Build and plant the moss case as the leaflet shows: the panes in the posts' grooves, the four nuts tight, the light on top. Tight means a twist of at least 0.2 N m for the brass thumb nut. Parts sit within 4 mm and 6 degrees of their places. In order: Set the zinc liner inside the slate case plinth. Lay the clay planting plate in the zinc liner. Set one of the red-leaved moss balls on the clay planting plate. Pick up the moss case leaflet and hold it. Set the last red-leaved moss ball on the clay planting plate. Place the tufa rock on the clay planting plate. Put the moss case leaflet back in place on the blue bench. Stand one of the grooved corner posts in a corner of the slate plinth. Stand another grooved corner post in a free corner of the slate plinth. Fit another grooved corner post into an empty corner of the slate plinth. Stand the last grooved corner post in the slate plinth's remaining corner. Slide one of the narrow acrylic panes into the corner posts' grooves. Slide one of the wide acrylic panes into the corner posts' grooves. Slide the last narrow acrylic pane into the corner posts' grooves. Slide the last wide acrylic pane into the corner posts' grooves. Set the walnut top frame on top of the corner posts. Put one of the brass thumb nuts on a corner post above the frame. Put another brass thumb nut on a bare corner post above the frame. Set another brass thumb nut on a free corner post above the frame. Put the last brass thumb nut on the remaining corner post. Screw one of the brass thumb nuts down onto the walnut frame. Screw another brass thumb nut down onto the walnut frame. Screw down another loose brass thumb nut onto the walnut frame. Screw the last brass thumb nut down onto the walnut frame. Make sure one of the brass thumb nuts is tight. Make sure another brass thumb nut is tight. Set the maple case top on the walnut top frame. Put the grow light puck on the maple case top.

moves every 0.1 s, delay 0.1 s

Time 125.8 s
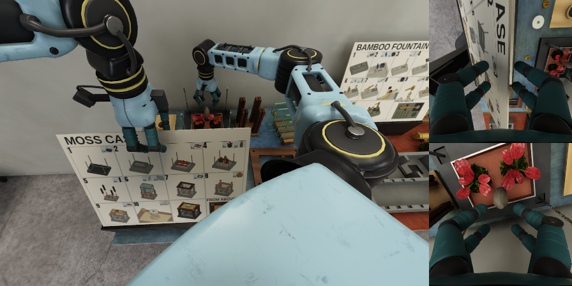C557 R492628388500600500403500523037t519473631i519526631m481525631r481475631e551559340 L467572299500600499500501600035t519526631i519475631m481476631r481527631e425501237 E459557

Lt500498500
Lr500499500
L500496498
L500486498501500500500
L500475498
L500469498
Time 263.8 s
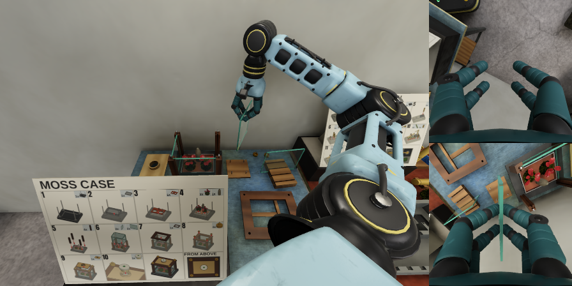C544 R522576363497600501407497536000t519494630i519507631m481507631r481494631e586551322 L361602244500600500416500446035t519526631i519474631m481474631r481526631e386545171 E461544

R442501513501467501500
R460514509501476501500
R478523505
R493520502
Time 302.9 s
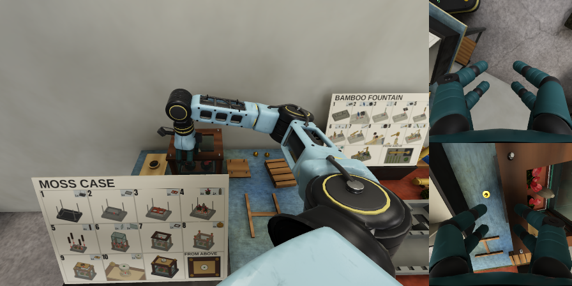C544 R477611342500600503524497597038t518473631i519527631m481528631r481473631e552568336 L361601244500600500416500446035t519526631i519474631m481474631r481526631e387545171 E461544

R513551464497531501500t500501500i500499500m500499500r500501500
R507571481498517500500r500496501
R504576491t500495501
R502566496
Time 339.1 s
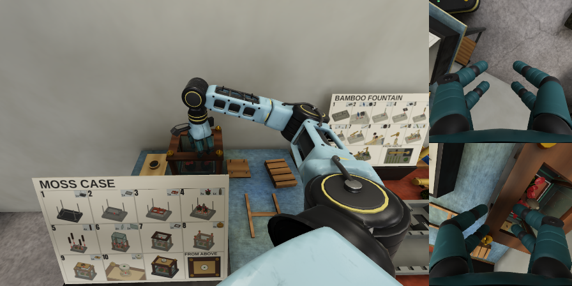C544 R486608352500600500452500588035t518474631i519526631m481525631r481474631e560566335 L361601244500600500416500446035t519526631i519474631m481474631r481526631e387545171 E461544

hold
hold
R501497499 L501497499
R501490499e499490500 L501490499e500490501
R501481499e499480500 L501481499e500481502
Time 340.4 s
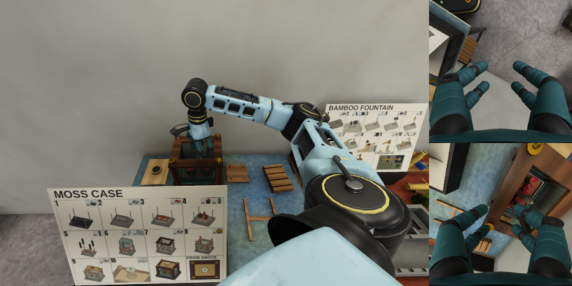C544 R486608352500600500452500588035t518474631i519526631m481526631r481474631e560566335 L361601244500600500416500446035t519526631i519474631m481474631r481526631e387545171 E461544

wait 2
B504504508
B513514524
B523525542
B529532555
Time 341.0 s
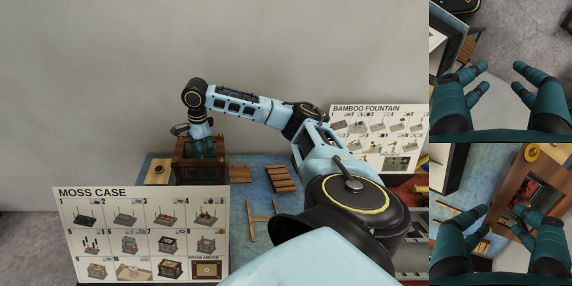C544 R485607352499600500452500588035t518474631i519526631m481526631r481474631e557566335 L360600244499600500416499446035t519526631i519474631m481474631r481526631e384545171 E461544

B531535560
B529533556
B523525544
B514514526
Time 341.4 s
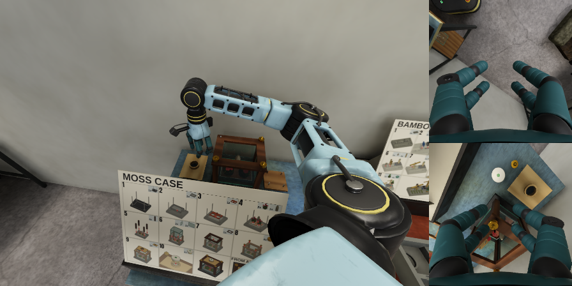C544 R486608352500600499452501588035t518474631i519526631m481526631r481474631e562566334 L362602244501600500416500446035t519526631i519474631m481474631r481526631e389545171 E461544

hold
hold
hold
hold
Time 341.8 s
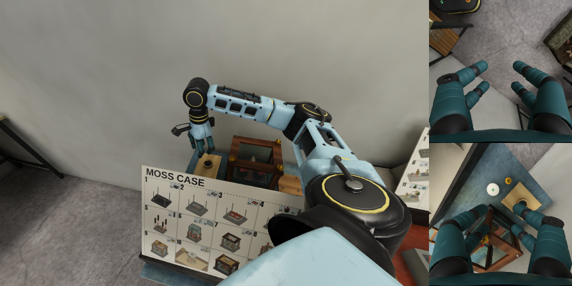C544 R487607352500600500452500588035t518474631i519526631m481526631r481474631e561566335 L362601244500600500416500446035t519526631i519474631m481474631r481526631e387545171 E461544

hold
hold
hold
hold
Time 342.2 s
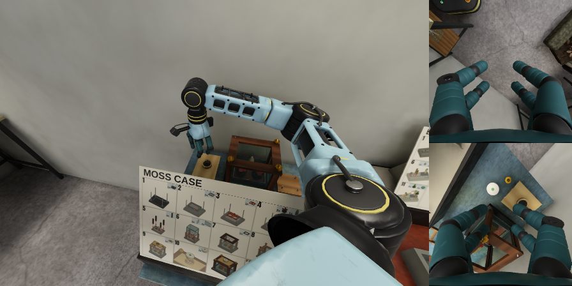C544 R486608352500600500452500588035t518474631i519526631m481526631r481474631e560566335 L361601244500600500416500446035t519526631i519474631m481474631r481526631e387545171 E461544

hold
hold
hold
hold
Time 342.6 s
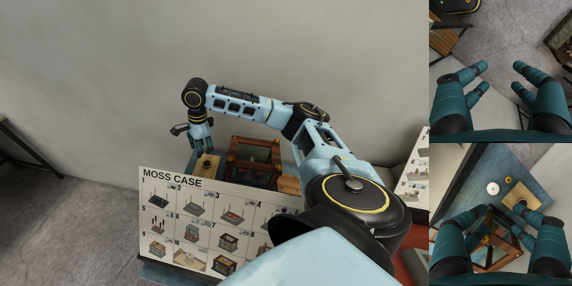C544 R486607352500600500452500588035t518474631i519526631m481526631r481474631e559566335 L361601244500600500416500446035t519526631i519474631m481474631r481526631e386545171 E461544

hold
Re500495501
Re501485502
Re504476502
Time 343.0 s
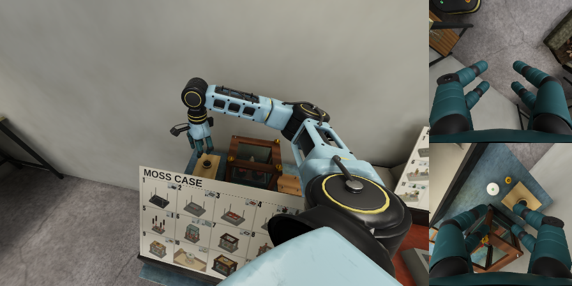C544 R486607352500600500452500588035t518474631i519526631m481526631r481474631e560565335 L361601244500600500416500446035t519526631i519474631m481474631r481526631e387545171 E461544

Re503471502
Re503468502
Re501467500 Le499498503
Re500466499
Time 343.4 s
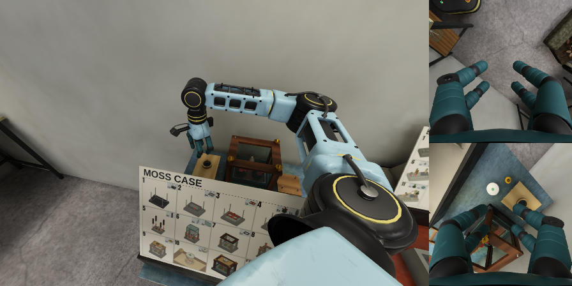C544 R486608352500600500452500588035t518474631i519526631m481526631r481474631e561557335 L361601244500600500416500446035t519526631i519474631m481474631r481526631e387545171 E461544

Re499466498
Re495468498
R502500499e494468497
Re495474497
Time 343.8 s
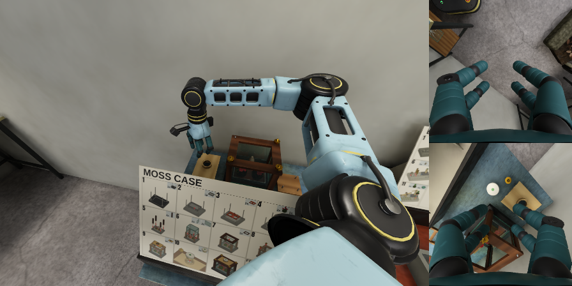C544 R486607352500600500452500588035t518474631i519526631m481526631r481474631e561546335 L361601244500600500416500446035t519526631i519474631m481474631r481526631e387545171 E461544

hold
hold
hold
R501499500
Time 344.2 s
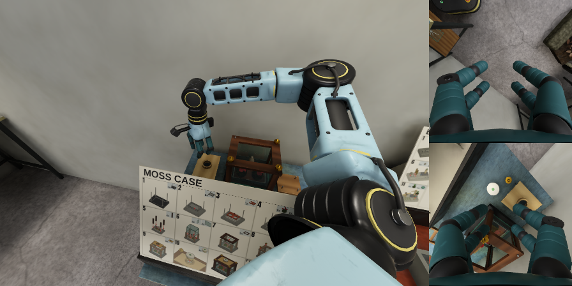C544 R486608352500600500452500588035t518474631i519526631m481526631r481474631e560540334 L361601244500600500416500446035t519526631i519474631m481474631r481526631e387545171 E461544

hold
hold
R498507499
R494519500
R487536500500501500500
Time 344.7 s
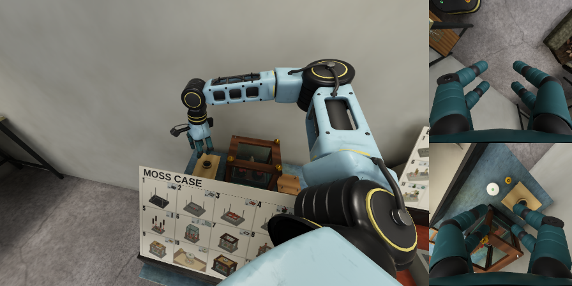C544 R486609352500600500452500588035t518474631i519526631m481526631r481474631e560540334 L361601244500600500416500446035t519526631i519474631m481474631r481526631e387545171 E461544

R481551501e470513508
R476564502500502500500e460520509
R473571502e455526508
R474574501e456530505
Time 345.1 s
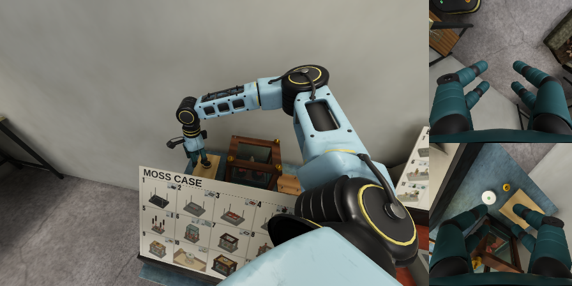C544 R479625353501600499454501589036t518474631i519526631m481526631r481474631e551544336 L361601244500600500416500446035t519526631i519474631m481474631r481526631e387545171 E461544

R477573501501501501500
R484564500
R491552500
R497535499
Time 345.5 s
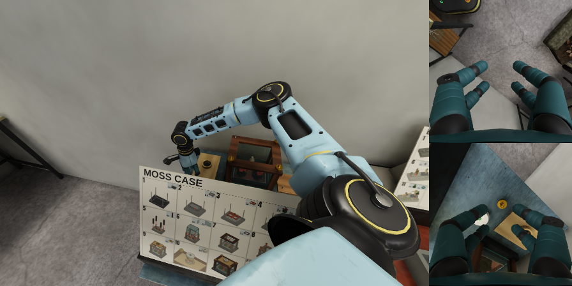C544 R472648353501600499455501589036t518474631i519526631m481526631r481474631e538554338 L362601244500600500416500446035t519526631i519474631m481474631r481526631e387545171 E461544

R500520499
hold
R501502500
hold
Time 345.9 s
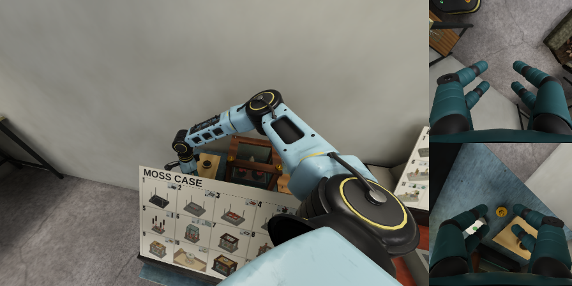C544 R471655353500600500455500589036t518474631i519526631m481526631r481474631e535559337 L361601244500600500416500446035t519526631i519474631m481474631r481526631e387545171 E461544

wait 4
R501499500
hold
hold
R501501500
R502512500500501500500
R502524501
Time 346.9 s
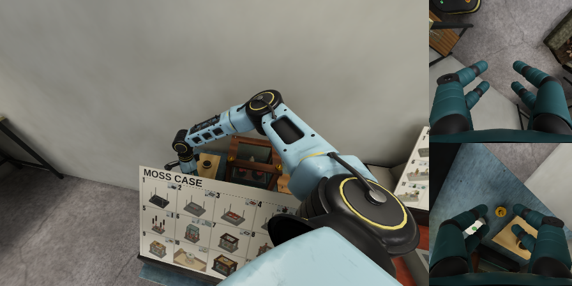C544 R471655354500600500455500589036t518474631i519526631m481526631r481474631e535559337 L361601244500600500416500446035t519526631i519474631m481474631r481526631e387545171 E461544

R502533501e486518496
R501535500
R501532500
R501527499
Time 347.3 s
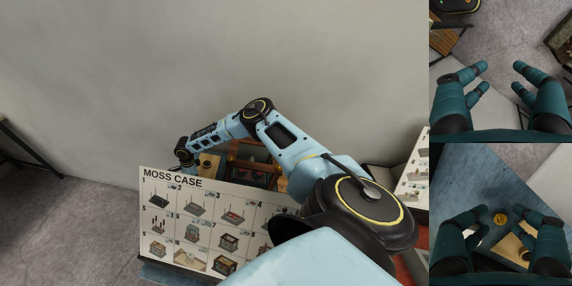C544 R471665354500600500455500589036t518474631i519526631m481526631r481474631e531564336 L361601244500600500416500446035t519526631i519474631m481474631r481526631e387545171 E461544

R501517499
hold
hold
hold
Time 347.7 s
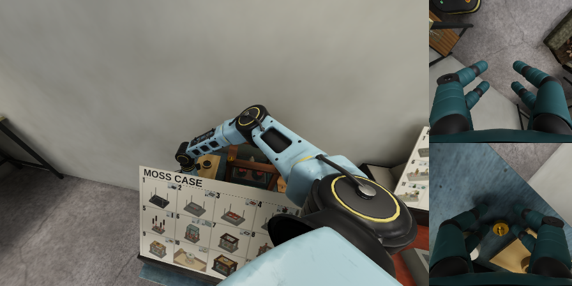C544 R471671354500600500455500590036t518474631i519526631m481526631r481474631e529568335 L361601244500600500416500446035t519526631i519474631m481474631r481526631e387545171 E461544

hold
Rm500493501r500507501
Rm500489499r500511499
Rm500488498r500512498
Rm500488497r500512497
Rm500486496r500513496
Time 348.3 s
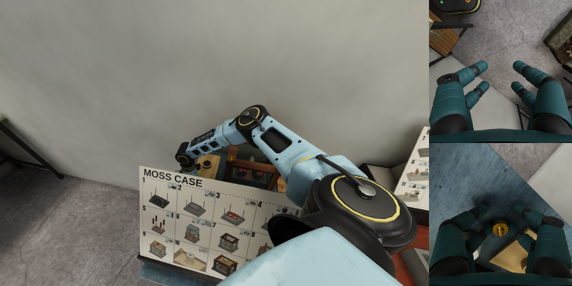C544 R471671354500600500455500590036t518474631i519526631m481519631r481480631e529568335 L361601244500600500416500446035t519526631i519474631m481474631r481526631e387545171 E461544

Rm500486495r500513496
hold
hold
hold
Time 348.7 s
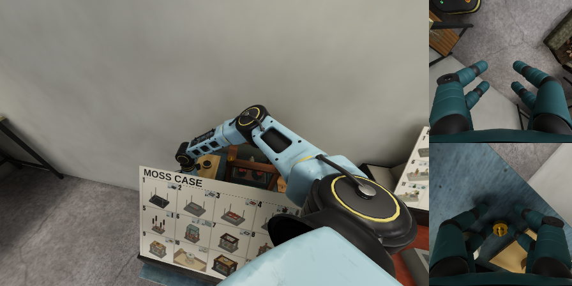C544 R471671354500600500455500590036t518474631i519526631m481518631r481481631e529568335 L361601244500600500416500446035t519526631i519474631m481474631r481526631e387545171 E461544

R502488500r500514495
R503475501500499500500
R510459506500497500500
R518449512500494500500e528469507
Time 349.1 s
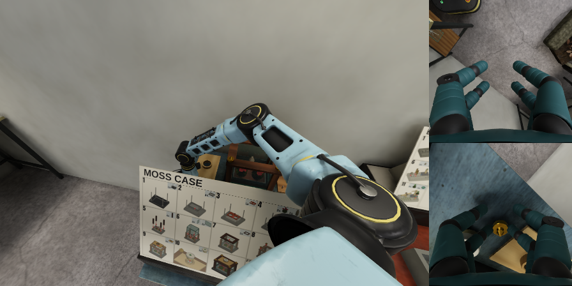C544 R472668354500600500455500589036t518474631i519526631m481518631r481481631e531566336 L361601244500600500416500446035t519526631i519474631m481474631r481526631e387545171 E461544

R529446519500490500500e537468506
R537446525500487500500e541471504
R542449528499485500500e543476500
R544450530499484499500
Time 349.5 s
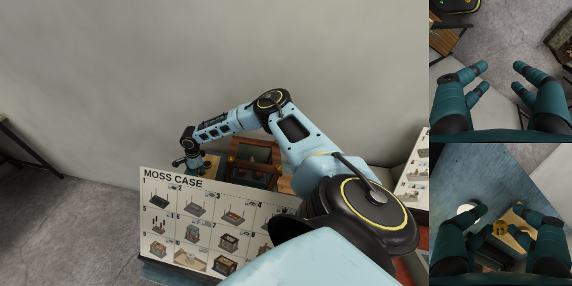C544 R479652359499600501447499585036t518474631i519526631m481518631r481481631e542557338 L361601244500600500416500446035t519526631i519474631m481474631r481526631e387545171 E461544

R545450530499484499500
R545451531500483499500
R546452532500483500500
R547453532500483500500
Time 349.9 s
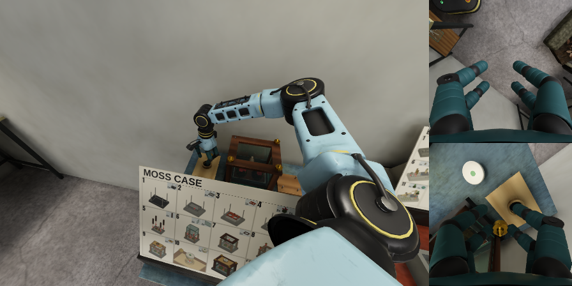C544 R493635369499600500433499574036t518474631i519526631m481518631r481481631e556550336 L361601244500600500416500446035t519526631i519474631m481474631r481526631e387545171 E461544

R548454533500483499500e527490491
R548457533500483499500e521490492
R547467532500483499500
R543480529500484499500
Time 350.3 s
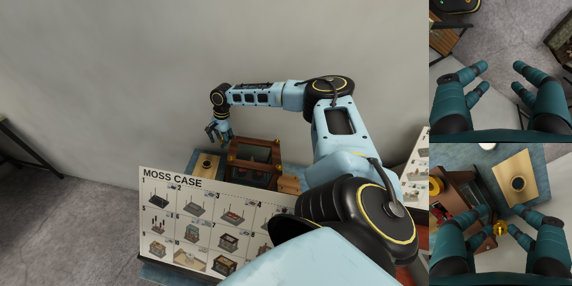C544 R507621380499600500420499560036t518474631i519526631m481518631r481481631e566547333 L361601244500600500416500446035t519526631i519474631m481474631r481526631e387545171 E461544

R531499521500489499500
R518513512500494499500
R508516505
hold
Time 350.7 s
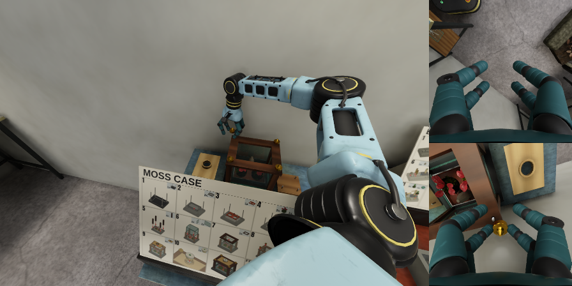C544 R518618388499600500412499548036t518474631i519526631m481518631r481481631e569548332 L361601244500600500416500446035t519526631i519474631m481474631r481526631e386545171 E461544

hold
hold
hold
hold
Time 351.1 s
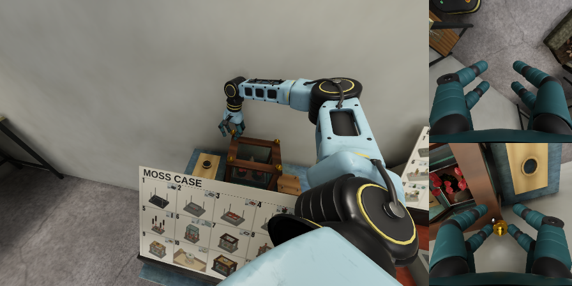C544 R519620389500600500412500548036t518474631i519526631m481518631r481481631e569548332 L361601244500600500416500446035t519526631i519474631m481474631r481526631e387545171 E461544

hold
hold
R500499498
hold
R500499498
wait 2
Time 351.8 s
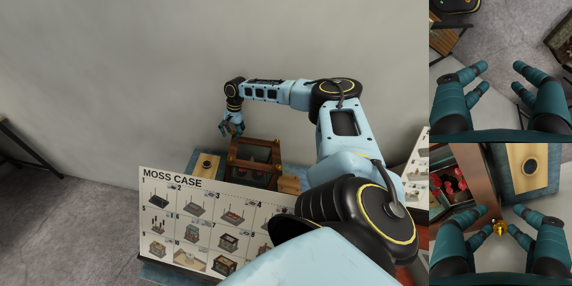C544 R519620388500600500412500548036t518474631i519526631m481518631r481481631e569548332 L361601244500600500416500446035t519526631i519474631m481474631r481526631e387545171 E461544

R501500498
R503501498
R505502497
R506503497
R507503496
R507503497
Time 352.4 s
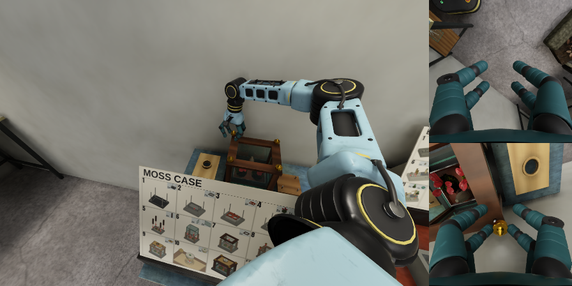C544 R520621388500600500412500548036t518474631i519526631m481518631r481481631e570549332 L361601244500600500416500446035t519526631i519474631m481474631r481526631e387545171 E461544

R506504497
R504505497
R502506498
R501506498
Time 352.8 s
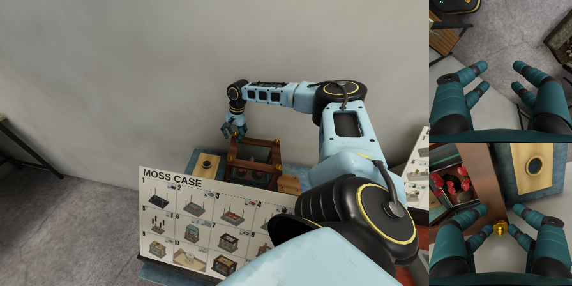C544 R522623387500600500412500548036t518474631i519526631m481518631r481481631e571549331 L361601244500600500416500446035t519526631i519474631m481474631r481526631e387545171 E461544

R501505499
hold
hold
R500502499
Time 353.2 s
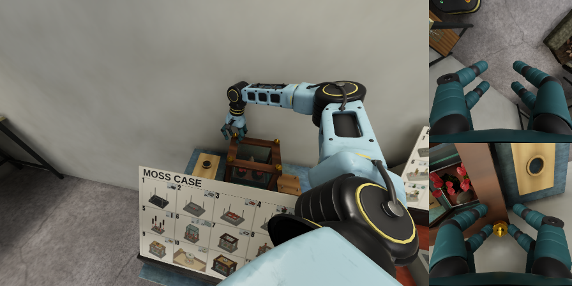C544 R522624387500600500412500548036t518474631i519526631m481518631r481481631e571550331 L361601244500600500416500446035t519526631i519474631m481474631r481526631e387545171 E461544

hold
hold
R499502499500507500500
R498502500500516500500
R497502502500532500500
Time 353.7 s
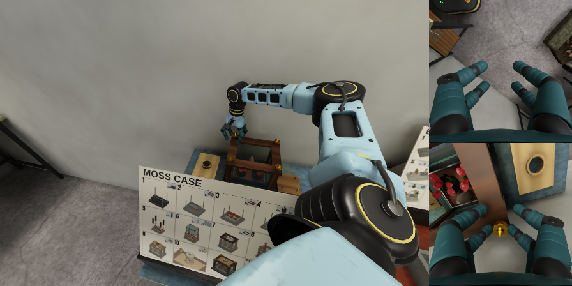C544 R522624387500600500414500551036t518474631i519526631m481517631r481481631e571550332 L361601244500600500416500446035t519526631i519474631m481474631r481526631e386545171 E461544

R495501504500546501500e490496504
R495501507500559501500
R496501508500566501500
R497502508500558501500
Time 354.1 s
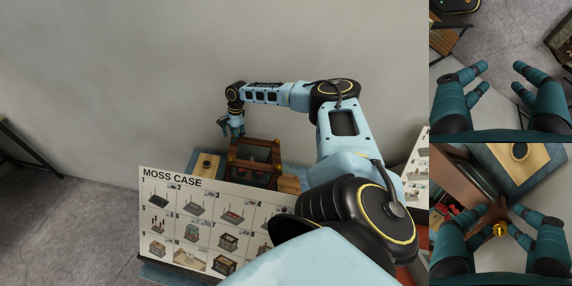C544 R520624389500600500449500586036t518474631i519526631m481518631r481481631e569549333 L361601244500600500416500446035t519526631i519474631m481474631r481526631e386545171 E461544

R499502506500545501500
R500501503500527500500
hold
hold
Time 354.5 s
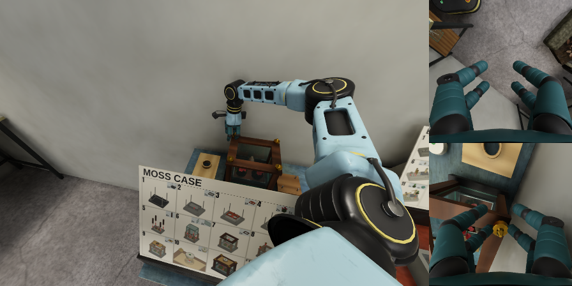C544 R519624391500600500495500600036t518474631i519526631m481518631r481481631e566549333 L361601244500600500416500446035t519526631i519474631m481474631r481526631e386545171 E461544

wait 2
Rm500490497r500510497
Rm500497499r500503499
Rm500501500r500499500
Rt500502500i500498500
Rm500499500
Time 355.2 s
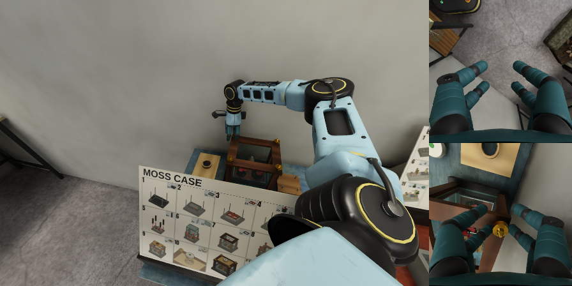C544 R519624391500600500497500600035t518474631i519526631m481519631r481480631e566549333 L361601244500600500416500446035t519526631i519474631m481474631r481526631e387545171 E461544

R501501499r500501500
R501500499
hold
Rr500502500
R501493499t500499500i500501500r500501499
R501482499
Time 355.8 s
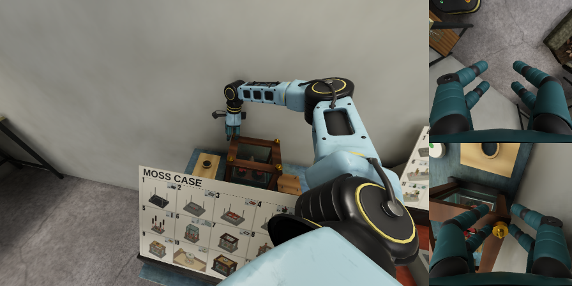C544 R520624391500600500497500600032t518476631i519524631m481520631r481480631e566549333 L361601244500600500416500446035t519526631i519474631m481474631r481526631e387545171 E461544

R501469497500495501500m500499499
R499458494500486501500r500501500e507488496
R498459488500470500500m500505500r500495500e508486495
R497468482500452500500m500506500
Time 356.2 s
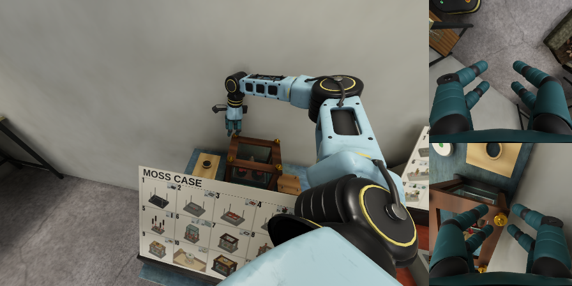C544 R519615390499600500489500599033t518475631i519525631m481519631r481480630e568547332 L361601244500600500416500446035t519526631i519474631m481474631r481526631e387545171 E461544

R496481477500438499500
R496491474500431499500m500503500
R496497474500428499500
R496499473499427499500e510502495
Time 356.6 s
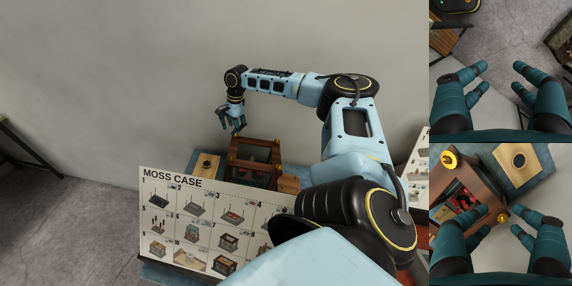C544 R518609383500600501429499571034t518475631i519525631m481524631r481476630e573545330 L361601244500600500416500446035t519526631i519474631m481474631r481526631e387545171 E461544

R495499473499427500500e508501496
R495499473499427500500e509501495
R495499473500427500500e509502495
R496500473500427499500
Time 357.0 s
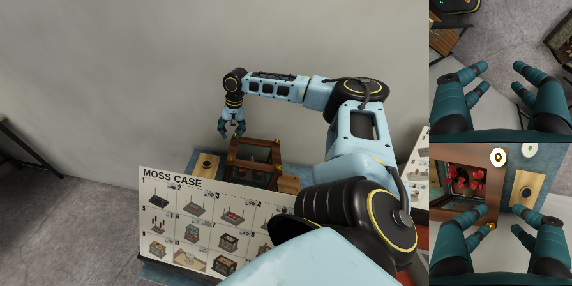C544 R516608375500600500400500496034t518475631i519525631m481525631r481475630e577546328 L361601244500600500416500446035t519526631i519474631m481474631r481526631e387545171 E461544

R496500474500427499500
R496500474500427499500
R496500474499427500500
R495500473499427500500
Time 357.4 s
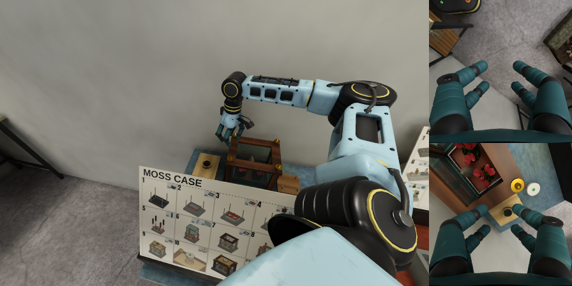C544 R515609367500600501435501424034t518475631i519525631m481525631r481475630e580548326 L361601244500600500416500446035t519526631i519474631m481474631r481526631e387545171 E461544

R495500473499427500500e504500497
R495501473500427500500
R496507474500429500500
R497517475500432499500
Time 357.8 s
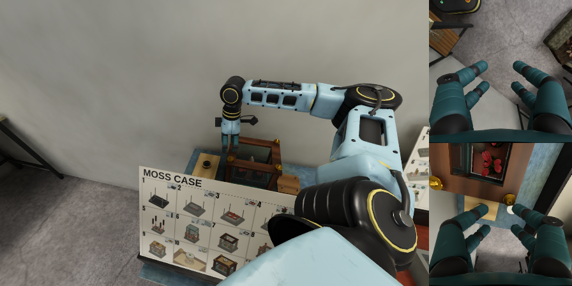C544 R513609358500600500511500401034t518475631i519525631m481525631r481475630e582549325 L361601244500600500416500446035t519526631i519474631m481474631r481526631e387545171 E461544

R497526480500445500500
R498532487500464500500
R500532493500482500500
R501529497500493500500
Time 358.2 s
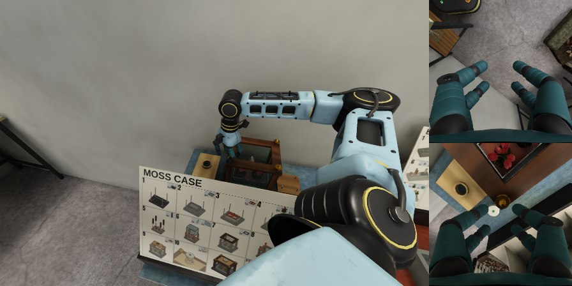C544 R512617352500600500563500423034t518475631i519525631m481525631r481475630e583551325 L361601244500600500416500446035t519526631i519474631m481474631r481526631e387545171 E461544

R501521498
hold
R501505499
hold
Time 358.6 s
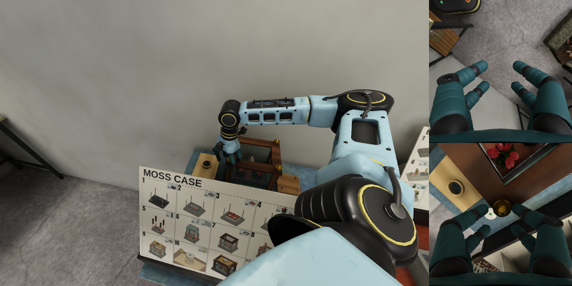C544 R512624352500600500566500425034t518475631i519525631m481525631r481475630e582552325 L361601244500600500416500446035t519526631i519474631m481474631r481526631e387545171 E461544

hold
hold
R501499499500502500500t500506500i500495500m500495500r500505500
R501499498500504500500t500512500i500489500m500489500r500511500
R501499499500508501500i500489500m500489500
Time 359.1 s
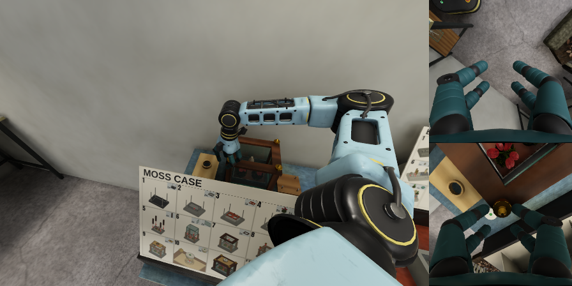C544 R512624352500600500565500424029t518478631i519523631m481523631r481478630e582552325 L361601244500600500416500446035t519526631i519474631m481474631r481526631e387545171 E461544

R500499500500513501500t501503498i500493498m500494498r500505498
R499500502500521500500t501511493i500479490m500484491r500516492e496496502
R498500503500530500500t500521488i500467481m500473483r500527484
R498499507500546500500t500520490i500469483m500477487r500523487
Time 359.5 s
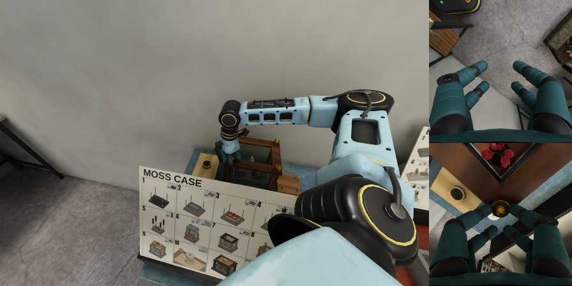C544 R512624352500600500552500415020t519482630i519518631m481508626r481492627e582552325 L361601244500600500416500446035t519526631i519474631m481474631r481526631e387545171 E461544

R498499509500560500500t500515494i500475488m500490495r500510495
R500499511500570500500t500517492i500472485m500488493r500513492
R502499511500575500500t500519491i500469482m500484490r500516490e496496502
R505498511500576500500t500521490i500467481m500482489r500518489
